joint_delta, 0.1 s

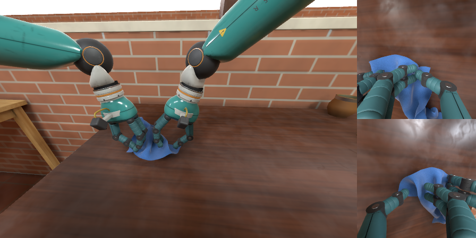R joints 106 29 -117 82 -54 33 140, 480 29 27, 0 34 -94, -3 94 34, 30, tips 0 -24 146, 12 23 147, -12 23 147. L joints 75 51 -75 93 87 -68 -43, 472 130 23, -3 -20 -98, 14 97 -20, 0, tips 0 5 143, 12 -7 145, -12 -6 145. Torso joints 479. Base. Head 0 29. Camera 199 0 261, 88 0 -48, 0 -100 0

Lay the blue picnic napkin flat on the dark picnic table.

R498499500498500499499500t500500500i500500500m500500500 L499499500498500500498500t500493497i500507498m500506498 B500500500
